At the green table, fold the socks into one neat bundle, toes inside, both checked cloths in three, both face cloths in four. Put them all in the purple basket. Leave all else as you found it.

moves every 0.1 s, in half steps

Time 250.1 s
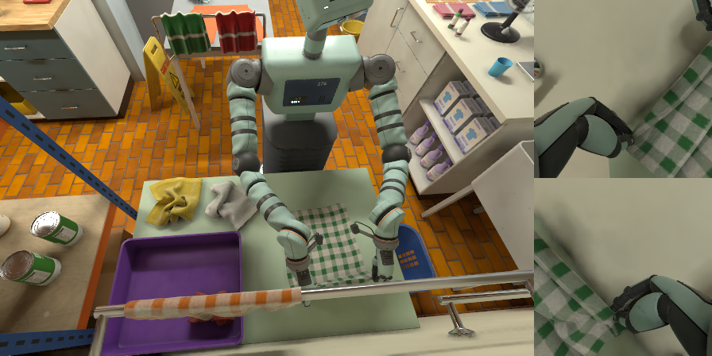C559 R528692266507597479521478405000t512540602i523542604m503547605e482665361 L581691278501598478490522597000t513462602i515451605m503455604e613671375

R508486451487500494500 L511480450487500501500
R507488464487500494500 L507486464486500502500
R504494482488498497500 L503490479488500501500i501519492
R498500504497500501500 L498498505498500499500
R496506524507502505500 L494506528508500497500m501506497
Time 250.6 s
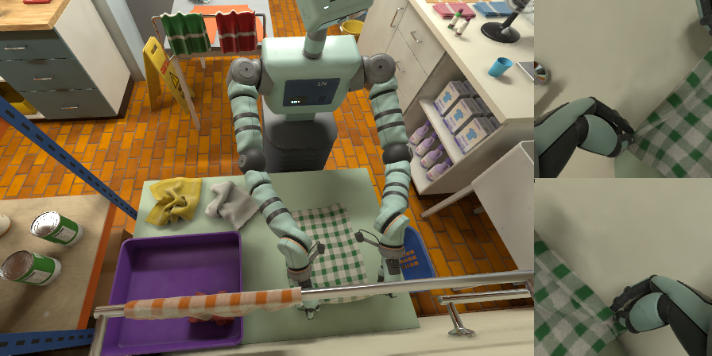C559 R529691260509596473521472406000t512540602i523542604m503547605e488658359 L582689272500596472490528596000t514462602i519452605m503456603e611666372

R496512540512502508500 L492512542512498497500t502479488
R492516547512502508500 L491516551514498498500e510520513
R493518545511502505500 L491522551513498499500
R495520541512502503500 L490524546511498500500
R494522539513502501500 L492528542511498500500
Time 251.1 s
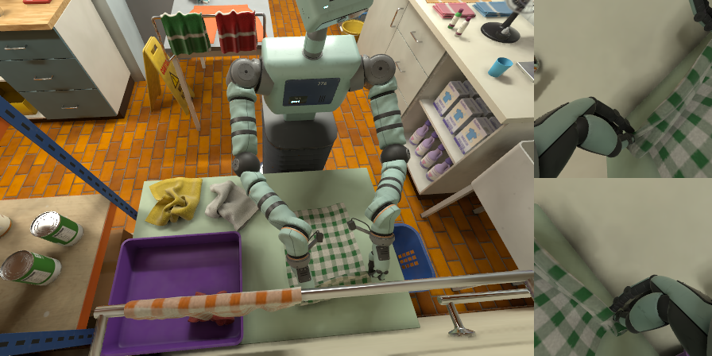C559 R528696272503599484520483403000t512540602i523542604m503547605e482667363 L580695285502598483488517598000t515462602i520453605m504456603e613673377

R493522536511502500500 L493530541513498501500
R494522534510500502500 L494530539513500501500
R495522531510500502500e490514507 L494528534511500500500
R497522527510500502500e490512507 L495526531508498501500
R495524526508500501500e492516508 L496526529506500501500
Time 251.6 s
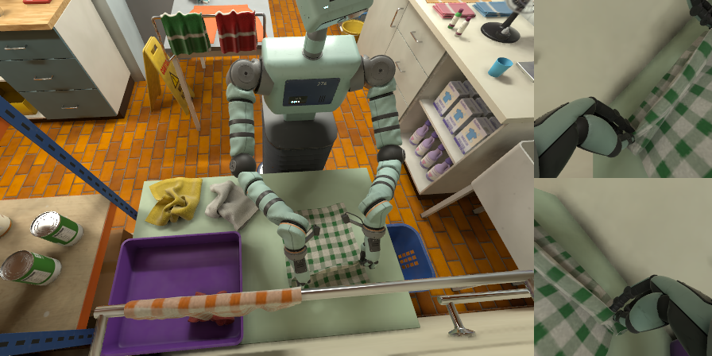C559 R526703280502600493520492402000t512541602i523542604m503547605e479673366 L579703294501600492487508599000t515461602i520453605m504456603e614680381

R498522525506500501500 L495524526506500501500
R496520524505500502500 L496522524506500501500
R497522523505500502500 L497522523506500501500
R497522521506500501500 L497522521506500501500
R497522516506500501500 L496520518506500501500
